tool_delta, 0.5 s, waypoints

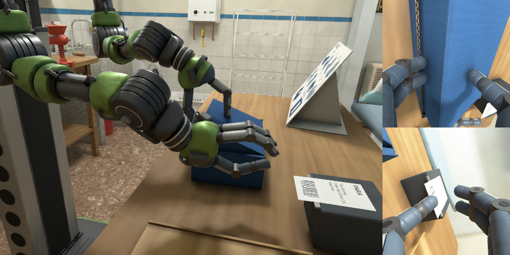R 136 223 438, 99 13 -5, 12 -96 -26, 21, tips 0 -20 145, 12 19 147, -12 19 147. L 59 231 654, 40 91 -14, 89 -42 -19, 53, tips 0 36 146, 12 -34 147, -12 -33 147. Base. Camera 1206, 1 37 93, 100 -3 0

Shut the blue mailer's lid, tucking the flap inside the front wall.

R474468519501510474501t500499500i500500500m500500500 L500481509547500498507t500503500i500497500m500496500 B500500500
